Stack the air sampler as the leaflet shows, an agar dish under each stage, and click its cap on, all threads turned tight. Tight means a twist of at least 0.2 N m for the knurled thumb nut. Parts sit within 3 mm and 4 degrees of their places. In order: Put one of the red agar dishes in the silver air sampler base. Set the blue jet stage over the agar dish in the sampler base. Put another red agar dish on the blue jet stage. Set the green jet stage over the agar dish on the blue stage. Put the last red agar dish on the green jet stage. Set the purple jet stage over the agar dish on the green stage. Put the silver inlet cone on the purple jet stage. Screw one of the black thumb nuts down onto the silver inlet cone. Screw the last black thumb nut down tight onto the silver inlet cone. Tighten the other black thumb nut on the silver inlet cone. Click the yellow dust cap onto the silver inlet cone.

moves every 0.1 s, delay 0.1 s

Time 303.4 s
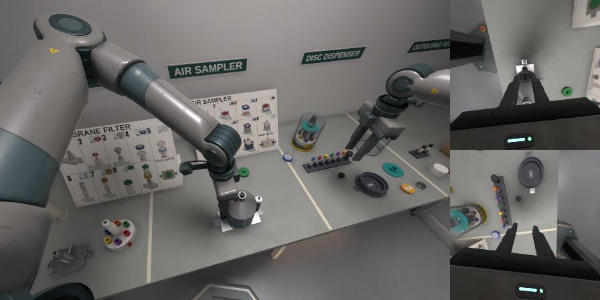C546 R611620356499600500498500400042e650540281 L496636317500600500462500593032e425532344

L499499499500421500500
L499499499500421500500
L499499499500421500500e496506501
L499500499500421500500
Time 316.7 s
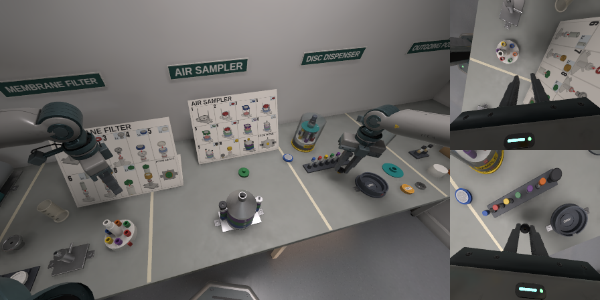C546 R620653363500600500593500464025e647556288 L408630328499600500431500572032e340547280

R432474472499466501500
R431475472499466501500e491485512
R431476471499466501500
R431476471500465500500
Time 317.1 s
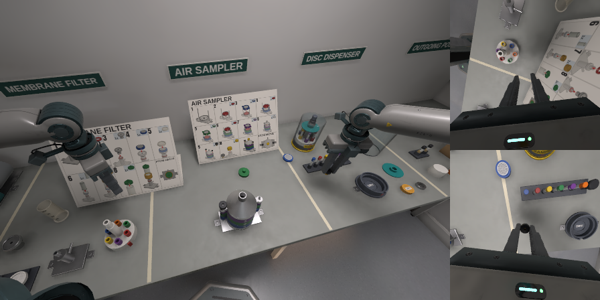C546 R597643354500600500600500504025e647552289 L408630328500600499431500572032e340546280

R431476471500465500500
R431476471500465500500
R431477471499466501500e473486530
R431476471499466501500e471484531
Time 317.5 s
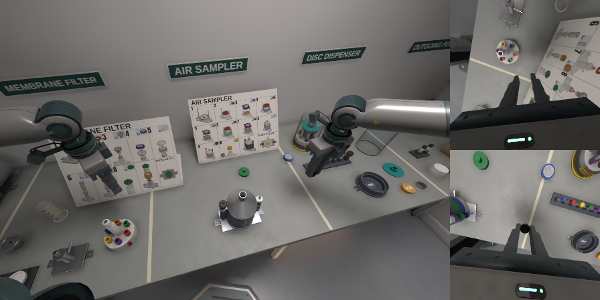C546 R579636347501600501594499535025e642547295 L408629328500600500431500572032e340546280

R431476472499466501500e467483533
R431476471499466500500
R431477471500466500500
R431478471500466500500
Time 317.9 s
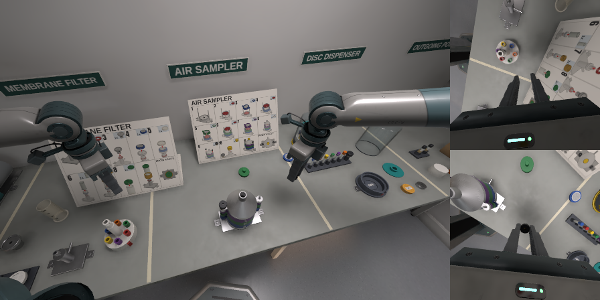C546 R555629338501600500572500570025e632542304 L408630328500600499431500572032e340546280

R433482472500466501500e451487535
R436487472499468501500
R444499476499471501500
R455510481500475501500
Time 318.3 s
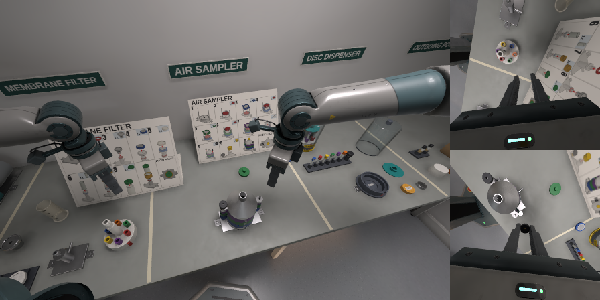C546 R534623329501600500543500590025e618537315 L409630328500600500431500572032e340546280

R471518487500482501500
R485519492500488501500
R494514495500493500500
hold
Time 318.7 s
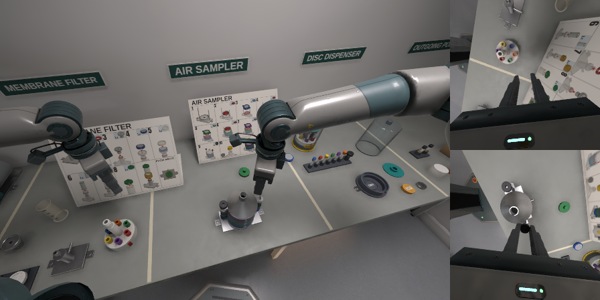C546 R525628326500600500525500597025e608540322 L409630327500600499431500572032e341546280

hold
R500501499
hold
hold
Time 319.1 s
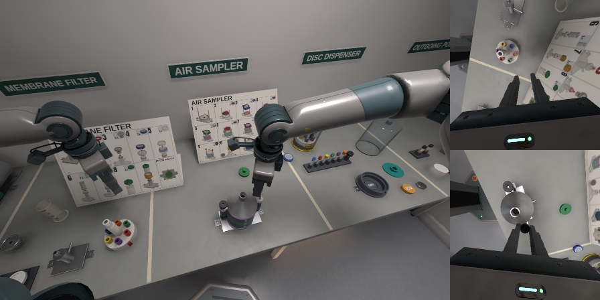C546 R524630325501600500522500597025e606541323 L409630328500600500431500572032e340546280

hold
hold
R502499499
hold
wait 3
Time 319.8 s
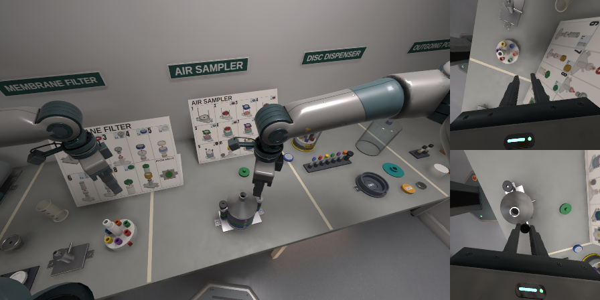C546 R525630326501600500523500597025e607542323 L409630328500600500431500572032e340546280

R507502496
R512505494
R513508494
R510509496
R506510497
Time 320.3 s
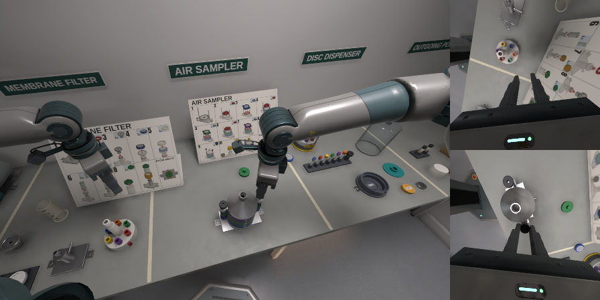C546 R527632324501600500522500597025e609543322 L409630328500600500431500572032e340546280

R503511498
R501511499
R501511499e500506501
R501508499e500503501
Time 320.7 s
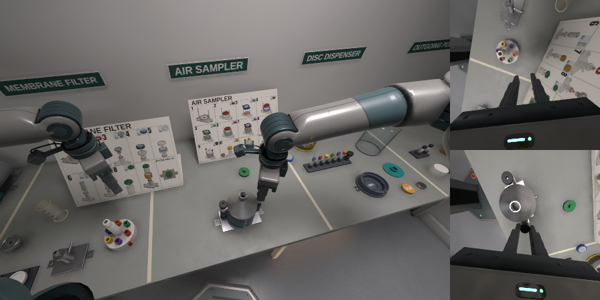C546 R528635324501600500522500597025e610545321 L409630328500600500431500572032e340546280

hold
hold
hold
hold
